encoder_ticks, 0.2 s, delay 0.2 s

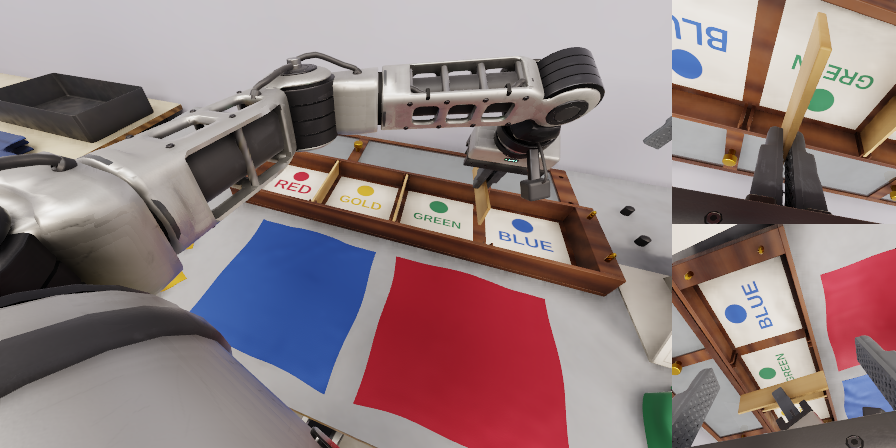R joints 107 19 -94 46 115 -97 -70, 575 -136 243, -4 26 -97, -98 -18 0, 110. L joints 87 12 -83 74 61 -91 78, 582 50 126, 40 14 -91, -32 95 1, 4. Torso joints 327. Base. Head 35 46. Camera 106 46 421, 57 40 -72, 57 -82 0
3262,2266,974,2573,3357,946,1247,110,3040,2181,1105,2887,2741,1009,2940,4,327,0,0,2048,2445,2572

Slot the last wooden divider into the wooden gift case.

3262,2266,974,2573,3357,946,1247,110,3019,2111,1098,2795,2721,1057,2891,0,327,0,0,2048,2444,2572
